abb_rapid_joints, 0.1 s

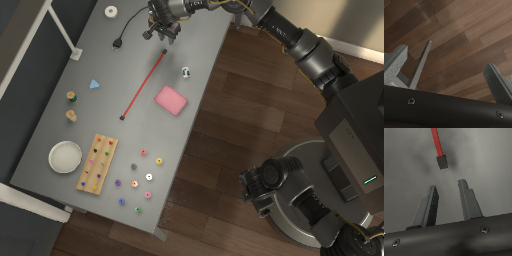R joints -45 124 0 65 -51 42 60, 436 -729 52, 0 0 -100, 57 -82 0, 30. L joints 126 -5 -102 91 -74 35 -172, 456 -38 183, 0 0 -100, 0 100 0, 110. Torso joints 592. Camera 691 89 1472, -12 -30 -95, -90 44 -2
T_ROB_R: MoveAbsJ [-45.0,124.5,-0.3,64.5,-51.2,42.0,59.6], vmax, fine, tool0;
T_ROB_R: g_MoveTo 29.9;
T_ROB_L: MoveAbsJ [125.7,-5.1,-102.1,91.1,-73.5,35.2,-172.5], vmax, fine, tool0;
T_ROB_L: g_MoveTo 110.0;
Set_torso [591.9];

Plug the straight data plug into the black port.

T_ROB_R: MoveAbsJ [-46.1,124.1,1.1,65.4,-50.4,40.3,60.9], vmax, fine, tool0;
T_ROB_R: g_MoveTo 23.9;
T_ROB_L: MoveAbsJ [125.7,-5.1,-102.1,91.0,-73.5,35.2,-172.5], vmax, fine, tool0;
